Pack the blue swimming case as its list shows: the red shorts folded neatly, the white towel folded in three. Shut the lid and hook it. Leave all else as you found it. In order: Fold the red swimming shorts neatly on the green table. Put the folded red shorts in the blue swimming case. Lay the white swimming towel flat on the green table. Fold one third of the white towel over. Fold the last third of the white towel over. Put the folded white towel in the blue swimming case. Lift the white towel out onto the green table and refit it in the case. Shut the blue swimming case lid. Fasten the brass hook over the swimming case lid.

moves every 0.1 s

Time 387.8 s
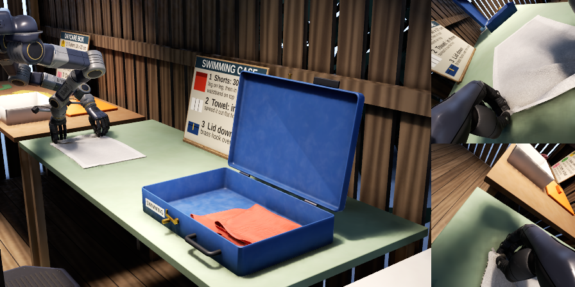C516 R316676865503600493458507591001t517544621i522561626m504558625r487555622l472556609e377579805 L358677896510599490431515571000t518455620i522442625m504443624r487446622l472444609e271603896

Rt501519491m500493497r500498499l500499500 L500501498t500484493
Rm500492497 L500500498
R501497496 L501496497
R502490494501500500500e506492498 L503490495501500501500i498516494r500501500
R503485494i498482494e509491495 L504484493502500502500m500505498
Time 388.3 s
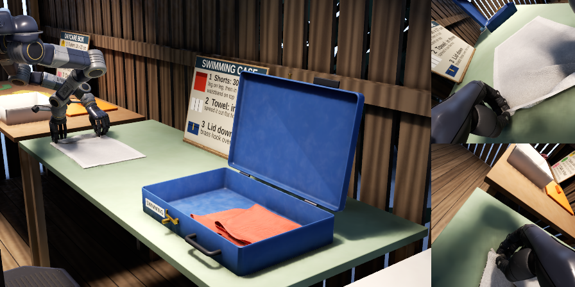C516 R316674864503600494458507591000t517544622i522560626m504558625r487554622l472555609e378578804 L359675895510599490431514571000t518454621i522441625m504443624r487446622l472445609e270602896

R503483493502500501500l500499500e511493492 L505481492502500502500
R504481492503500501500t501520491r500499500e513492490 L505481490503500502500i499517494m500505498l500501500
R505481490503499501500i500482493m501492497r500498500 L506480489503500502500t501484492
R506481488503499502500l501499500 L508479487504501503500m501506498r500501500
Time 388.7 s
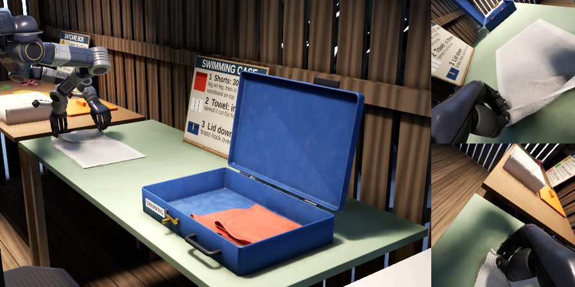C516 R318666861501600498458503591000t516543622i520560626m504558625r487553622l472554609e384575800 L361667892506600494430509571000t518454621i522441626m504444624r487447622l472445609e270598899

R508481487504499503500t502521490 L510479485505502504500t500483492e511481510
R509482485505498503500m501491496 L511479483505502504500i498517493e514480510
R509482483505498503500l500499500 L511479482505502504500t500482492l500501500e516481508
R510483482505499504500m500491496 L512480480506501504500r500501500e519481507
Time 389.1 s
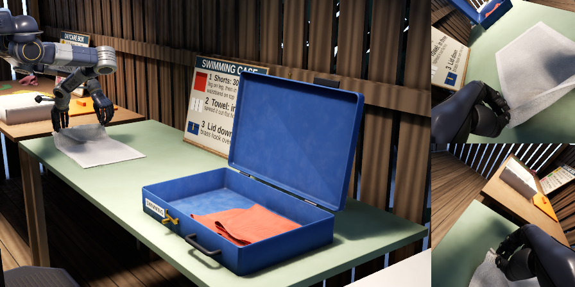C516 R322658856497600504456495589000t518544622i522560626m505557626r487552622l473553609e392573789 L366658885500600502432499574000t518454621i522442626m504444624r487448622l472446609e276589904

R511485481506499504500 L513481479506501504500i498518493e523481505
R513487479506499503500i498481493 L515482477506501504500m500506497e527481503
R514487478505499503500r500499500 L516484475506501505500
R514490477505499503500 L516487474506501505500t501482491
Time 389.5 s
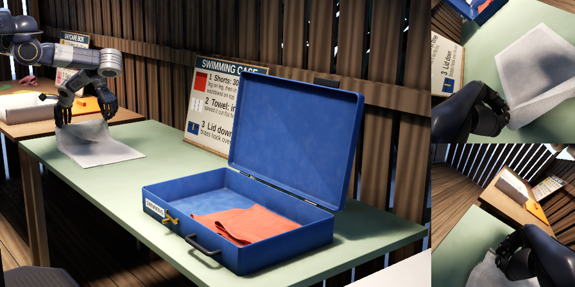C516 R328652848492599513455485588000t518544622i523559627m503557625r487551622l472553609e400574773 L372650876493599511434487574000t517454621i520441626m504444624r487449622l472447609e287581905

R514494477505499503500t500522490 L516491475506501504500
R513500478505499504500 L516498475506501504500
R513505478505499503500 L515505476506501504500e535493487
R512510479504499503500i496480492m501491496r500499500l500499500 L515512477505501503500e532497485
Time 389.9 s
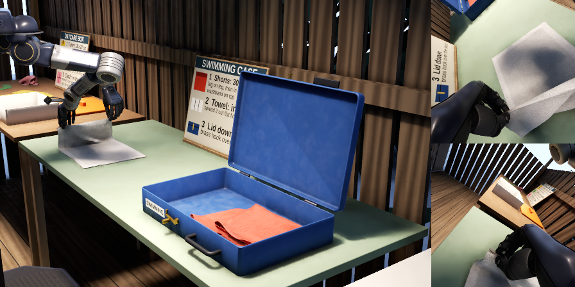C516 R334651838487597521455475586000t518544622i524560627m503557626r487551622l472553609e403576755 L380649866486597520436476573000t517454621i520441626m503444624r487449622l472447609e301576902

R511515481504499503500 L514517478504500502500m501506498e530502483
R512517482504499503500 L513519479504500503500
R510516482504499503500m501491496 L512518481504501503500
R510515484504499502500t502522489 L511518482504501502500l501501500
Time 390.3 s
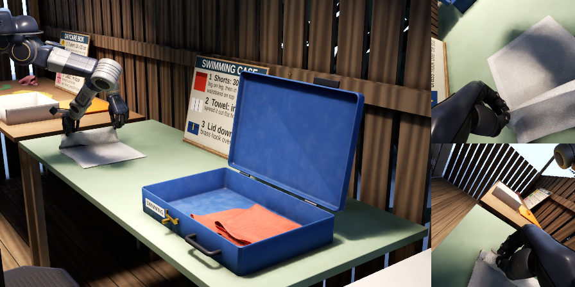C516 R339658830481595526455468583000t517544622i520560627m504556626r487550622l472552609e401580742 L386657857482595526438468572000t517454622i520442626m504445624r487449622l472447609e313578894

R508515485504500502500r500499500 L510517483504501502500t501481491
R507515486504500502500 L509516485504501502500
R507515487504499502500 L508516487503500502500
R507515489503499502500 L507516488503500502500r500501500
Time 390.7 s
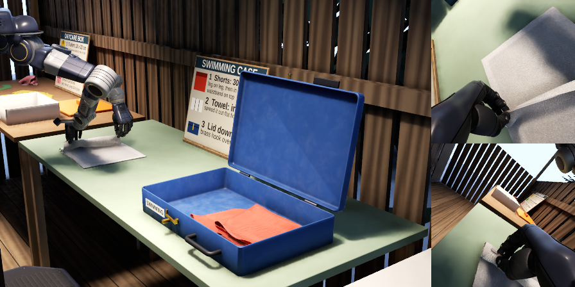C516 R343665825478592532455461581000t517544622i520560627m504556626r487550622l472552609e398585733 L390665851478592532440462570000t517454622i520442626m504444625r487449622l473448609e322581885

R506514490503500502500 L506514489503501502500i500519493
R505512491503500502500 L505513491503501501500
R503510493 L504511493502500501500m501507497
R501506496501500500500 L502506496t501480490
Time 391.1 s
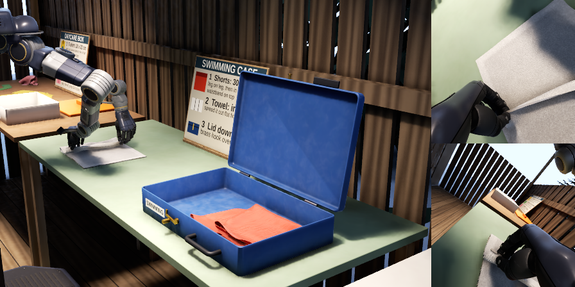C516 R346671821476590536456457579000t517545622i520560627m504556626r487550622l472552609e396588729 L393671847476590535442457569000t517455622i520442626m504445625r487450622l473448609e327584877

Ll500501500
hold
hold
hold
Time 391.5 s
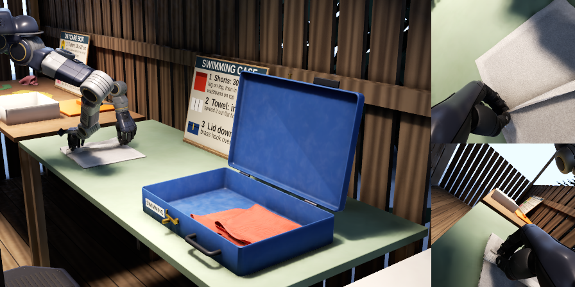C516 R346671821476590536456456579000t517545622i520560627m504556626r487550622l472552609e396588728 L394671846476590535442457569000t518455622i520442626m504445625r487450622l473448609e327584877

hold
R498500501 L498500501
Le502497499
hold
hold
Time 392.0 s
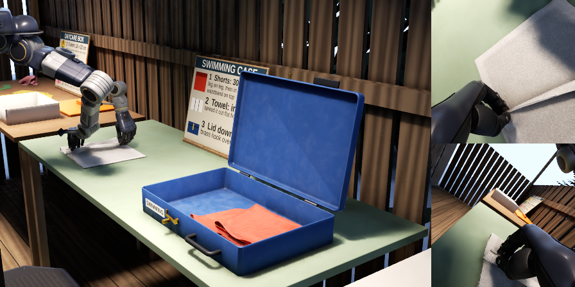C516 R346671821476590536456456579000t517545622i520560627m504556626r487550622l472552609e396588729 L393671847476590535442457569000t518455622i520442626m504445625r487450622l473449609e328583877

hold
Rt501518491i500482493m501493496r500501500l500501500 Lt500483492i500516494m500505498r500499500l499498500
Rt500503497i501493496m500502498r500509500l499507501 L499499500t499498498i501505497m500497499r500491501l499494500
R499499499t498485501i501505498m500511499r500516500l499516501 Lt498515502i501492499m500488500r500483501l499485501
R500500498499500500500t498479503i500510499m500513500r500520501l500518500 L499499499t497522502i501488499m500485500r500480501l500482500
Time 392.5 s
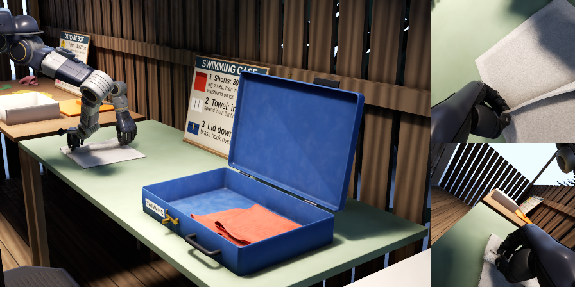C516 R346671821476590536456456579009t516538622i521562625m504562625r487561622l471562610e395588729 L393671847476590535442457569007t516461622i521439625m504438624r487438623l472439610e328583877

Rt498478503i500511500m500512501r500513500 L500499498499500499500t497524503i501487500m500486501r500488499
R500500499499500499500t499488501i500507500m500506500l501507499 Lt499513501i500493500m500494501r500494499l501492499
R500500498498500498500t500497500i500502500m500502500 L499500499499500499500t500504500i500498500
R501500497498500498500 L500500498498500499500t501499500
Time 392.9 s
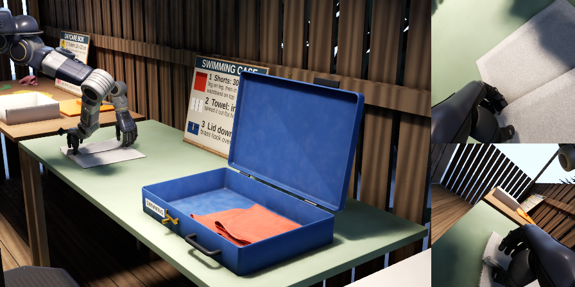C516 R347671820477591534456459580034t515522624i521571625m504571625r487571622l472572609e396587729 L394671846477591534441459570034t515478624i521429625m504429625r487429622l472428609e327583877

R502499496497500498500t500501500l500501500 L501500497496500497500
R503500494494500496500i500499500 L501501496494500496500
R504501493491500494500 L502501495491500494500
R504501492489500493500 L503501495489500493500
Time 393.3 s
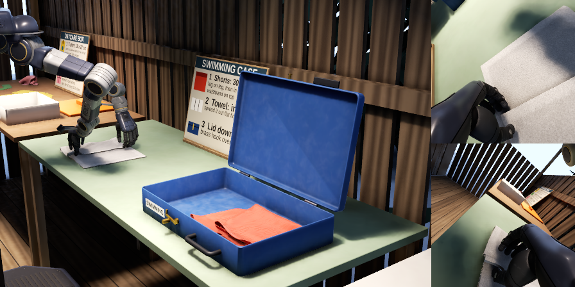C516 R349672816483596524453471583032t515523624i521570625m504571625r487571622l472573609e399582731 L396672844484596524439471574033t515477624i521429625m504429625r487429622l473427609e324586879

R504501491489500492500 L503501495489500492500
R504501492490500493500 L503501494490500493500
R503501493491499494500 L502501495491500494500
R502501494492499495500 L502501495492500495500
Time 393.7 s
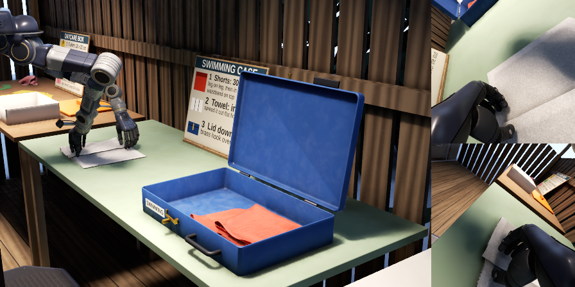C516 R351673813492599511451486586032t515523624i521570625m504571625r487571622l472573609e403574739 L398673841493599511437487577033t515477624i521429625m504429625r487429622l473427609e319592881

R502501496493500495500 L502501496493500495500
R502501496494500495500 L501501496493500495500
R502501495495500496500 L501501496495500496500
R503500494496500498500 L500500496497500498500
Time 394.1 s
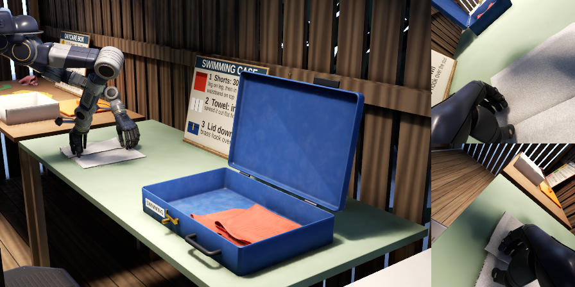C516 R353673810499600501450499587032t515523624i521570625m504571625r487571622l472573609e404569745 L399674839500600501437499577033t515477624i521429625m504429625r487429622l473427609e315597881

R504496492498501499500 L500496496498499499500e501498502
R506492490 L499491496e501495504
R507486488500501500500 L497485496500499499500e499492507
R509480487500502500500 L496479496501498499500e498489510
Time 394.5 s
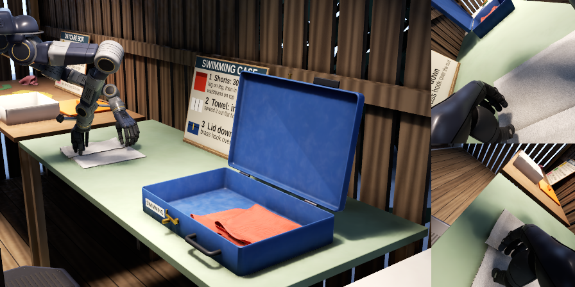C516 R356670806500600500451500587032t515523624i521570625m504571625r487571622l472573609e405564743 L399670837501600499436501576033t515477624i521429625m504429625r487429622l473427609e315595883

R509476486500503500500 L495475497500497500500e498487512
R509475486500503500500 L495474497500497501500e499487511
R506484491500502500500 L496483498
L498494499
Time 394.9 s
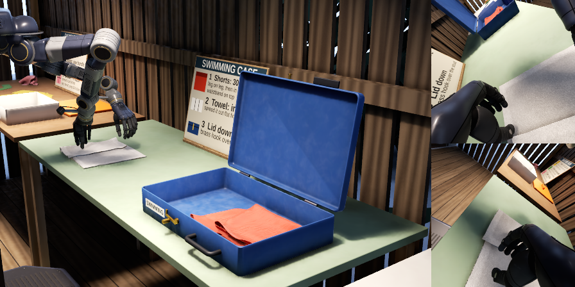C516 R360660801500600500455500589032t515523624i521570625m504571625r487571622l472573609e404553736 L398661836500600500433500574033t515477624i521429625m504429625r487429622l473427609e314590888

R499499500
hold
Rt500496500i500505500m500504500r500505500l500504500 Lt500504500i500496500m500496500r500496500l500495500
R500500497t500493500i500507500m500506500r500507500l500507500 L502499496500499500500t500507500i500493500m500493500r500493500l500493500
